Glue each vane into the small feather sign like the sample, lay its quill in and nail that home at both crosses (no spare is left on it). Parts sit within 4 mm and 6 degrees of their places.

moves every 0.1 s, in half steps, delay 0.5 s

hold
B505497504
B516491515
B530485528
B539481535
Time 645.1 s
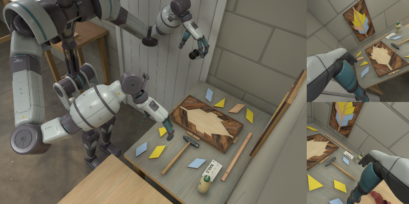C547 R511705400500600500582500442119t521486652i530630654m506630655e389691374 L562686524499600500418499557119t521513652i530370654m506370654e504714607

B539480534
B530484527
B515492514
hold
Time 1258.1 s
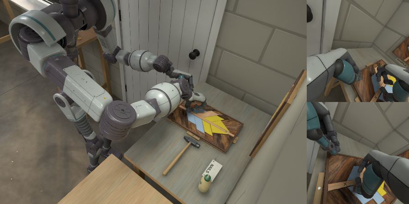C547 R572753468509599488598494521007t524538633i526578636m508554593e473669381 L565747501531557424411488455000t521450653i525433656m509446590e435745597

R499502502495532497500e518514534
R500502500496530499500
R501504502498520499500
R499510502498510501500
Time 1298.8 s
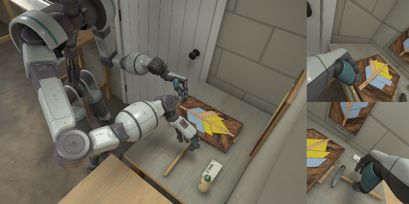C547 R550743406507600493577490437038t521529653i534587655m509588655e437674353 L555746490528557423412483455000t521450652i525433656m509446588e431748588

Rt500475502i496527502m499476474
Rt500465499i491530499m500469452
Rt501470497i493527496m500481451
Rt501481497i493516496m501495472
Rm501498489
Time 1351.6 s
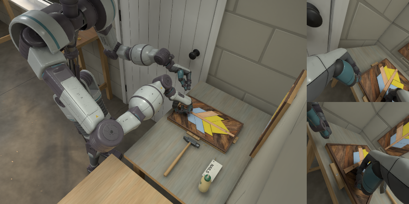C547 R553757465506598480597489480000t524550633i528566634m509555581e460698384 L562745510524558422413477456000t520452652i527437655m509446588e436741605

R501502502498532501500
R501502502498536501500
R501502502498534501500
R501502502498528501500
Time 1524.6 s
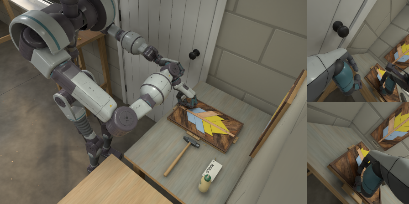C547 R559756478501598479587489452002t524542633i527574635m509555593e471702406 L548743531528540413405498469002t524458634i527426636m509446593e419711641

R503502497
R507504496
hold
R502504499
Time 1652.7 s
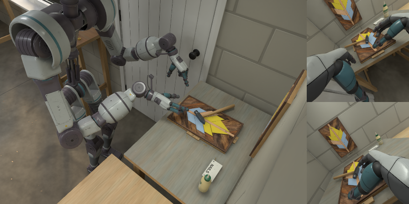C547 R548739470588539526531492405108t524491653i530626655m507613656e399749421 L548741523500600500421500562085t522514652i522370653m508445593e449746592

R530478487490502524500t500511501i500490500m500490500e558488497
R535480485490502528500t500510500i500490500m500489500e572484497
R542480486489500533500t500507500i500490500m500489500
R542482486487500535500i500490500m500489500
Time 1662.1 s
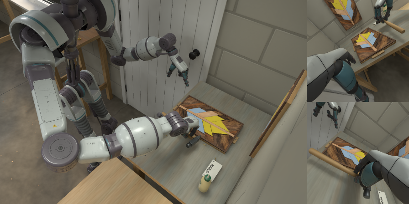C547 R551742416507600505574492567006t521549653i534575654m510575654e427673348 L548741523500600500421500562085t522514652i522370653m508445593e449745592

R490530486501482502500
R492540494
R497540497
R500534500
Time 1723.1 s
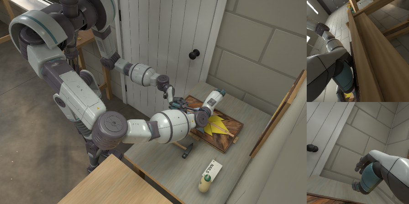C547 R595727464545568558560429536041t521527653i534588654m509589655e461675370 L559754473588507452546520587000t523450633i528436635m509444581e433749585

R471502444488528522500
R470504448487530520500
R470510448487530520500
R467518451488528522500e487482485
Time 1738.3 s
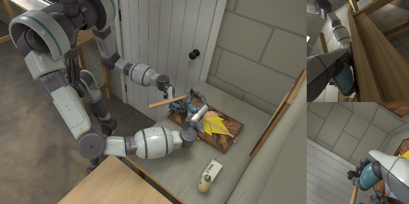C547 R561717464472491595596495528016t531540653i532576654m507576654e440718387 L559754473588508452545519587009t523464633i527424635m509446590e433749586

Lt503499500m500500501
Lt503499500
Lt503499500
Lt503499500
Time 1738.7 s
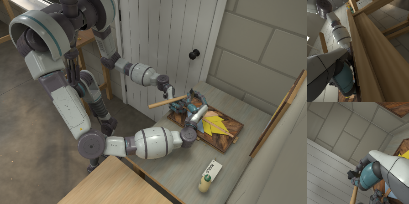C547 R561717464472491595596495528016t531540653i532576654m507576654e440718387 L559754473588508453545519587012t523467633i527423635m509446592e433749586

Lt503499500
Lt503499500
hold
Lt503499500
hold
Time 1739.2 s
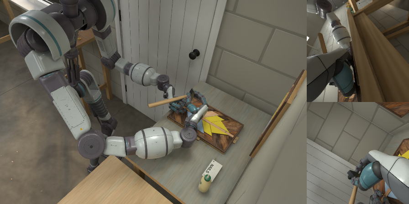C547 R561717464472491595596495528015t532540653i532576654m507576654e440718387 L559754473588508453545519587009t524464633i527423635m509446593e433749586

L498502501
L497500503
L490496507
L482494510
L471494515t502499501
L463492522
L460492528
L463492530e460488527
Rt503533486i498484494 L473496523t498500500
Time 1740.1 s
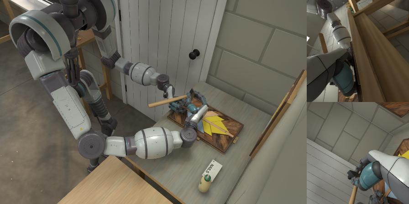C547 R561717464472491595596495528015t532540653i532576654m507576654e440718387 L558753474588508452546519587008t525463633i527423635m509446593e432748588

L486500510t497499500
hold
hold
hold
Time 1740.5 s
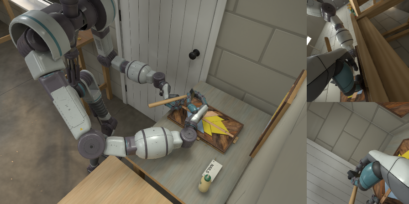C547 R561717464472491595596495528015t532540653i532576654m507576654e440718387 L551751479588508452546519587007t527462634i527423635m509446593e423746592

R497498490490502501500
R496496478480506504500
R494492466472510504500
R492496461468512505500
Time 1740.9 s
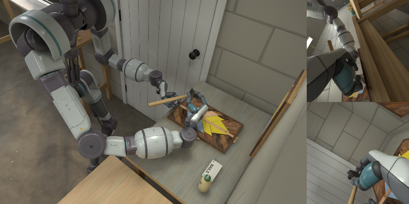C547 R561717464472491595596495528015t532540652i532576654m507575654e440718387 L548751481588508452546520587006t524461634i527423635m509446593e421746593

R494494458466512504500
R493494462466510504500e481436430
R494496464466510504500e484430434
R495498462466512504500e486428439
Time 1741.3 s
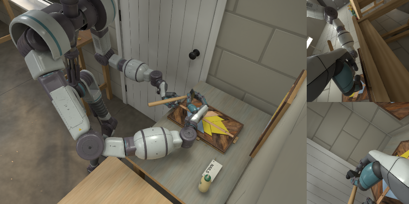C547 R561717461475499597597499525015t532540652i532576654m507575654e437713380 L548751481588507452546520587006t524461634i527423635m509446593e421746593

R495496462466512504500e487424443
R493498462466510506500e491422448
R493502462466510506500e493422454
R495502462466512504500m500485493e494422460
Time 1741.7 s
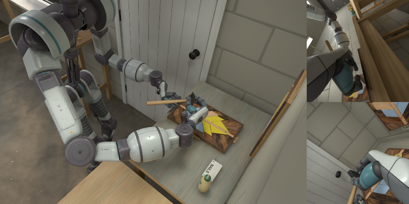C547 R560717453483523596598506516015t532540652i532576654m507575654e433701366 L548751481588507452546520587006t524461634i527423635m509446593e421746593

R494506464466512504500e496424466
R494510466466510504500e500428471
R494510466466510504500
R494512464466510506500
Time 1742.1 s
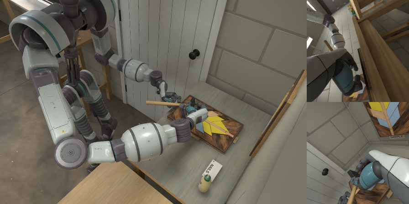C547 R559718444490546588599511506015t533540652i532576654m507575654e431685355 L548751481588507452546520587006t524461634i527423635m509446593e421746593

R495514464466510506500
R496518466464512505500
R495522468464512505500
R495522468466510504500
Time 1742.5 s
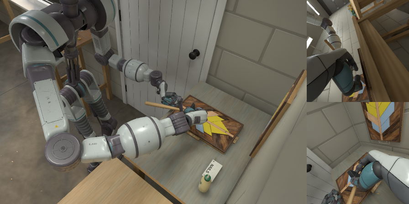C547 R558721436496566575599513494015t533540653i532576654m507574654e430670348 L548751481588507452546520587006t524461634i527423635m509446593e421746593

R495524468466510506500
R496528466466512506500e516486504
R497530468466512504500e519490507
R495532470466510506500e521496508
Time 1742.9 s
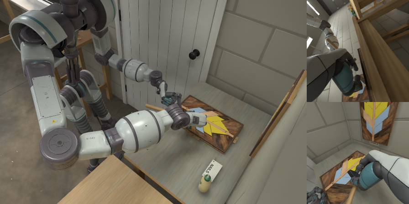C547 R558726428500583556598512482014t534540653i532576654m507574654e431663347 L548751481588507452546520587006t524461634i527423635m509446593e421746593

R495534470466510506500t498533486m500488494e524502512
R497536468466512506500e527504513
R497534470466512506500e529504514
R496536472466510506500e530506516
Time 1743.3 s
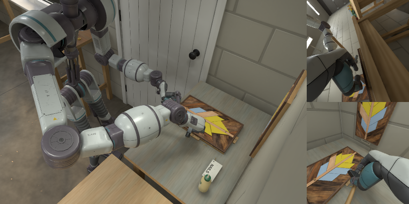C547 R557732419502594534595508471014t535540653i532576654m507573653e433661347 L548751481588507452546520587006t524461634i527423635m509446593e421746593

R497530476472508504500e525506515
R497524484480506504500e519506513
R497528490e511512509
R498536499497500503500e507518508
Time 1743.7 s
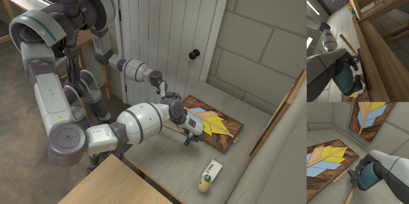C547 R556740411502599510592502461014t535540652i532576654m507573653e438662350 L548751481588507452546520587006t524461634i527423635m509446593e421746593

R498540501e504518507
R501534502t496533486e504516505
R500524500e501512504
R500516500e501508502
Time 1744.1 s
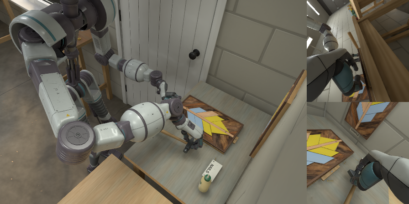C547 R556746406501600492590496456014t535540652i532576654m507572653e442664353 L548751481588507452546520587006t524461634i527423635m509446593e421746593

R500508500e499504502
R498514501e499506502
Re501504502
hold
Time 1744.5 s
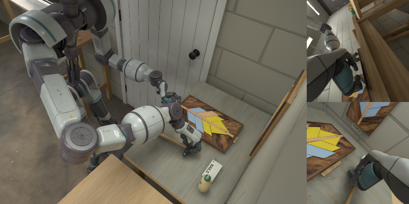C547 R556754406500600491590497457014t535540652i532576654m507573653e443668354 L548751481588508452545520587006t524461634i527423635m509446593e421746593

hold
Rt495532487i499483494
R500504500499500498500t496524492i500487496m500491496
Rt498509498i500496499m500497499
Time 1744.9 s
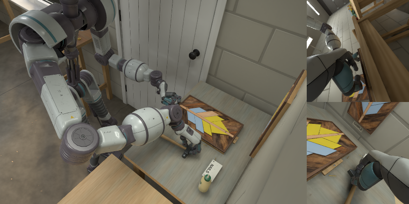C547 R556756406499600492590497457014t535541652i532576654m507573654e443668354 L548751481588507452546520587006t524461634i527423635m509446593e421746593

Rt500499500i499500500m500501500
Ri499501500
hold
Rt499500500i500501500m500501500
Rt500497500i500503500m500503500
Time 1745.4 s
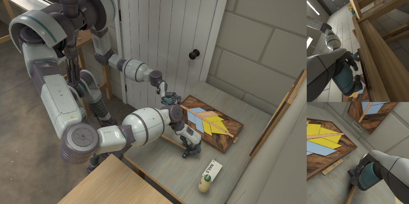C547 R556756406500600492590496457015t535540652i532577654m507574654e443669354 L548751481588507452546520587006t524461634i527423635m509446593e421746593

Rt495492501i501508500m500509500
Rt489487501i501511500m501512500
Rt487484501i501508500m501510500
R498504499t485485500i501503500
Rt487489500i501500500m501502500
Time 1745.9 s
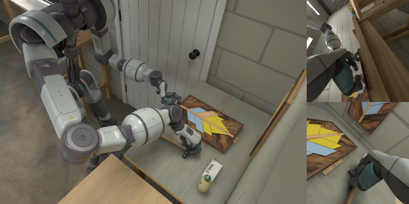C547 R556756406500600492590496457019t535539652i531579654m507576654e443669354 L548751481588507452546520587006t524461634i527423635m509446593e421746593

Rt490492500
Rt493496500
Rt496498500
Rt498499500
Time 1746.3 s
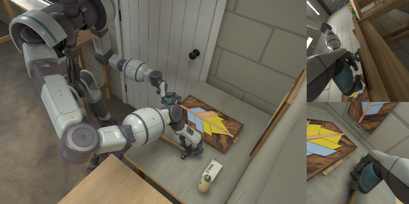C547 R556756406500600492590496457042t524526653i533589654m508589654e443669354 L548751481588507452546520587006t524461634i527423635m509446593e421746593

Rt500501500
R498502499t501502501
R499490498t502503501
R499474498t503503501
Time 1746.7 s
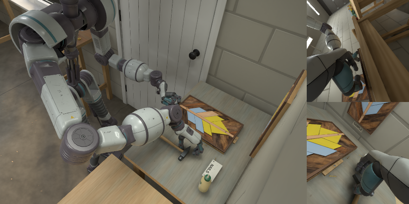C547 R556756406500600492590496456048t516521653i533589654m509589654e443669354 L548751481588507452546520587006t524461634i527423635m509446593e421746593

R500454500t504503500e497474490
R498446501t504503500e499468490
R500446500e500470492
R500456500
R500474500 L500500500
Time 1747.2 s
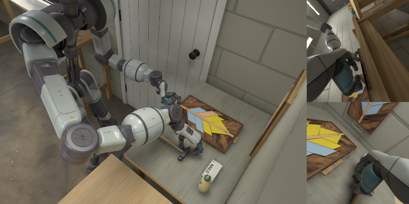C547 R556754406500600492590496457045t518524654i533589654m509589654e443668354 L548751481588507452546520587006t524461634i527423635m509446593e421746593

R500492500
hold
hold
hold
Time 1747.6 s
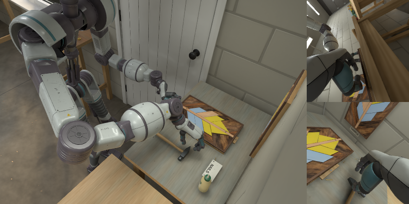C547 R556743406501600492590496457042t521526654i533589654m509589654e442662352 L548751481588507452546520587006t524461634i527423635m509446593e421746593

hold
hold
R500500500
hold
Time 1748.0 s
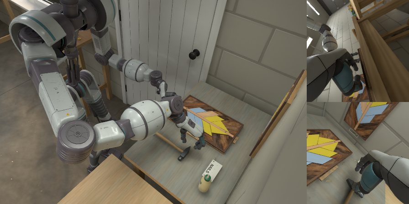C547 R556742406500600491590496457042t521527654i533589654m509589654e442661352 L548751481588507452546520587006t524461634i527423635m509446593e421746593

hold
Rt500499500i500502501m500499500
Rt500491501i498512502m499490496
Rt500476502i495526502m498471473
Rt500468500i492529500m499470454
Rt500470497i493523497m501481454
Ri493515496m501494472
Rm501497488
Rm500499493
Rm500500495
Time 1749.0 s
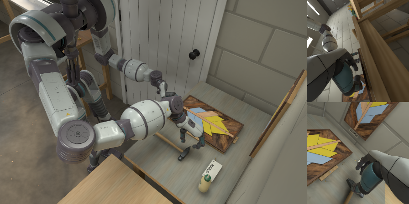C547 R556742406500600491590496457058t521510656i530610657m507566636e442661352 L548751481588507452546520587006t524461634i527423635m509446593e421746593

hold
R501500504500504500500t501507502i500497501 L499492502
R505498511500512500500t501510501i500494501 L493466506
R512496519500520500500t500513501i499491501 L490448509503500503500t500502500i499498500
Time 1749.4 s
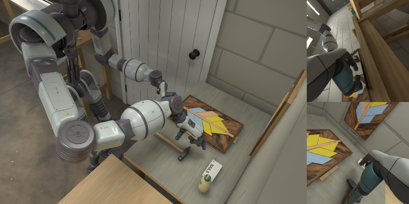C547 R556742406500600491590496457084t521487652i522628653m508554597e442661352 L548751481588507452546520587006t524461634i527423635m509446593e421746593

R516494525501526498500t500511500i500491500 L493454506510504514500e556466575
R517494528499530498500t500511500i500494499 L499468502515506521500e589454588
R517494530500532500500t500510500i500496498 L504478499518506524500e595456574
R517498530500532500500t500509498i500495499 L506486498519506528500e576472538
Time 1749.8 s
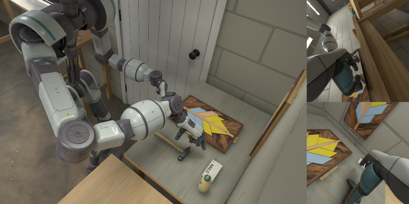C547 R556742406500600492589496455080t521490653i522626654m508554593e444662353 L548750481588507452545520587006t524461634i527423635m509446593e422745595

R519494528499534498500t501510492i500493500 L509484495521506527500
R517492530499534498500t502511485i500491496e551510545 L507486496521506529500
R518498532500536500500t502510483i501490490e552512547 L507490496522506531500
R520496532500536500500t501506488i502490485e550514550 L510490497522506531500
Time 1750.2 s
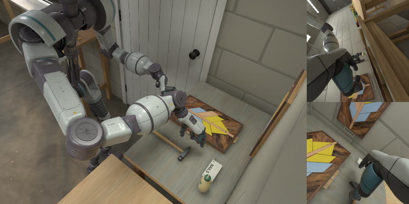C547 R559740412500600493578496438058t522505653i522613655m508554593e452665359 L546741482585520451546517587009t524463634i526421636m509446593e437737612

R520498534500536500500t500506494i502491485e547516553 L512494497524506531500
R520500532500534500500t500508498i502492491 L511496495524506531500
R520498532499534498500t500510499i502491496 L511498495522506531500
R518500532499536498500t500507500i501491499 L508502493522506531500
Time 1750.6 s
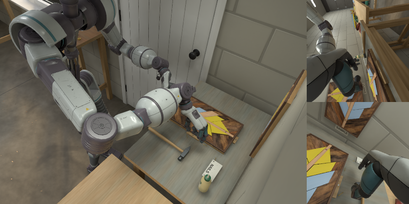C547 R562739418499600494560496420038t523520642i522602652m508554593e462668368 L547739481576544453546514588009t524463634i526421636m509446593e449736610

R518502532500536500500i501495500 L508504493522506531500
R520502532500536500500t500499500i500495500e542502556 L510506493522506531500e577484465
R520504532499536498500t500499500i500496500e546486555 L510510493522506531500e572484460
R520504532499536498500t500501500e544480556 L510512493522506531500e569484459
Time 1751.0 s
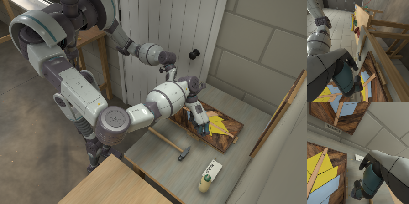C547 R566738425498600495537496407023t524529633i525590636m508554593e471672380 L549739481562567459547510588009t524463634i526421636m509446593e466734607

R519506530500534500500t500504500e542480556 L510514493524506531500
R520506532502534499500t500502499i500498499m500500499e540482557 L510518493524506531500
R520506532501536498500t500499500i500499500m501500500e536482558 L510520493521506529500
R519508530499536498500t500501500i500501500m501500500e535482561 L510518493521506529500
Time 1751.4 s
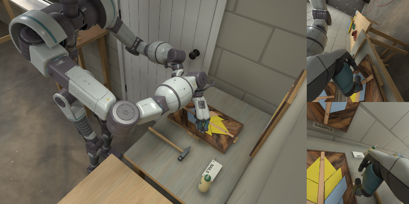C547 R570739432498600496510497401014t524534633i526581635m508554593e480673392 L550741480543585469549507587009t524463634i526421636m509446593e482730601

R518510532500534500500t500503499i500497499m500500499e533484563 L508516493518506526500
R518510532502534499500t501500500i500501500m499500500e528494567 L507514496514504519500
R520508532501536498500t500500501e522504568 L503508497509502510500
R520508532499536498500t500500501i500502501
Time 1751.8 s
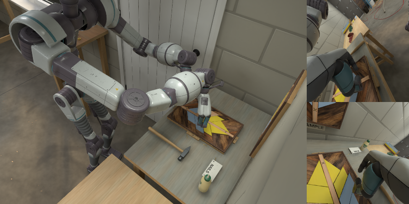C547 R574740439498600498484498401010t524536633i526579635m508554593e489669405 L551745479521596483552504586009t524463634i526421636m509446593e495727591

R516514533500534500500 L498500501501500502500
R518512532501534498500
R516508526501530498500
R510508520499522498500
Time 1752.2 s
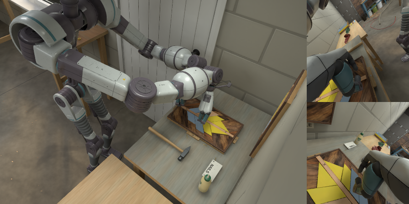C547 R578743446499600499458498409009t524537633i526578635m508554592e494667419 L552749478505600494554503584009t524463634i526421636m509446593e502724584

R505506511499512498500
L500500500
R500500500500500500500
R499500498
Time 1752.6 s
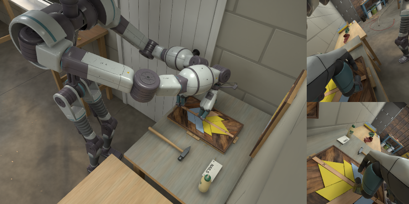C547 R582745453499600500436500423010t524537634i526580636m508554593e498670435 L552749478503600494555503584009t524463634i526421636m509446593e502724584

hold
L501510502t500502500i500498500
L501522504
L501528504500502500500
